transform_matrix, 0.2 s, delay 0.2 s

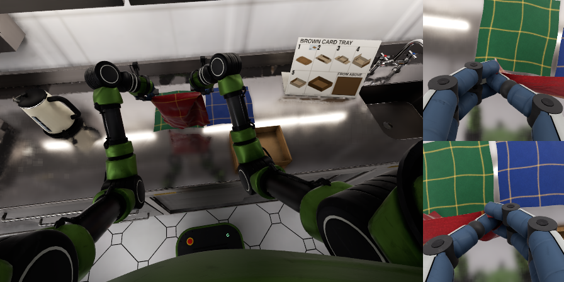R 662 -56 284, 45 -3 -89, -7 -100 0, 0, tips 0 -4 144, 12 0 145, -12 4 147. L 663 162 284, 45 -1 -89, 0 -100 1, 0, tips 0 1 143, 12 -3 147, -12 0 145. Base. Camera 100 -9 873, 48 -7 -88, -15 -99 0
right matrix: 0.891 -0.066 0.450 0.662 -0.059 -0.998 -0.031 -0.056 0.451 0.002 -0.893 0.284; gripper: 0.000; thumb: 0.000 -0.004 0.144; index: 0.012 0.000 0.145; middle: -0.012 0.004 0.147
left matrix: 0.894 -0.001 0.448 0.663 0.001 -1.000 -0.006 0.162 0.448 0.006 -0.894 0.284; gripper: 0.000; thumb: 0.000 0.001 0.143; index: 0.012 -0.003 0.147; middle: -0.012 0.000 0.145
base: 0.000 0.000 0.000

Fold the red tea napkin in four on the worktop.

right matrix: 0.897 -0.066 0.437 0.651 -0.059 -0.998 -0.030 -0.055 0.438 0.001 -0.899 0.259; gripper: 0.001; thumb: 0.000 0.025 0.125; index: 0.012 -0.021 0.133; middle: -0.012 -0.022 0.132
left matrix: 0.899 -0.001 0.437 0.652 -0.002 -1.000 0.002 0.163 0.437 -0.002 -0.899 0.260; thumb: 0.000 -0.024 0.127; index: 0.012 0.022 0.132; middle: -0.012 0.018 0.134
